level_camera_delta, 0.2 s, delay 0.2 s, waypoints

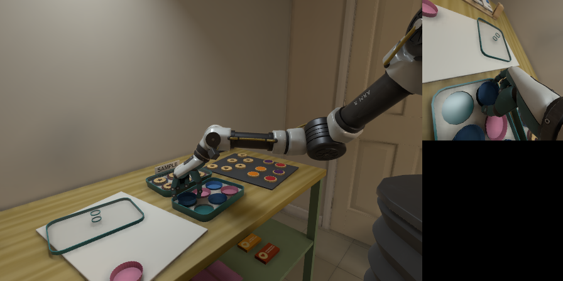R -93 374 695, 0 100 0, -99 0 -11, 41, tips 15 8 125, 15 83 126, 6 43 68, -10 42 61, -22 40 55. Base. Camera 411, -1 26 97, 100 3 0

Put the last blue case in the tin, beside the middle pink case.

R500510500500500500486t501504500i500496500m500500500r501499501l500500500 B500500500
